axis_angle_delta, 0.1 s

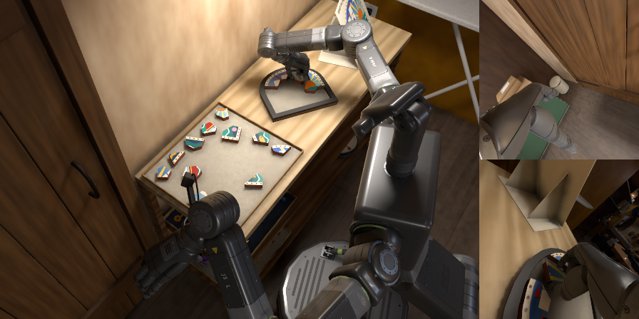R 394 -568 41, -12 -6 -99, -87 -48 14, 22, tips 15 20 125, 15 70 125, 6 44 69, -10 41 61, -22 40 55. L 447 396 364, 0 0 -100, -76 -65 0, 96, tips 15 12 123, 21 -106 124, 4 -106 125, -13 -107 122, -28 -104 102. Base. Camera 189 665 1240, 20 -54 -82, -95 -33 -1

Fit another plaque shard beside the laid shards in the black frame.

right position: -0.4 -0.2 0.3; rotation: -0.55 0.84 0.00 4.5; gripper: 2.5; thumb: 0.0 -0.2 0.0; index: 0.0 0.2 0.0; middle: 0.0 0.0 -0.1; ring: 0.0 0.0 0.0; little: 0.0 0.0 0.0
left position: 0.0 0.0 0.0
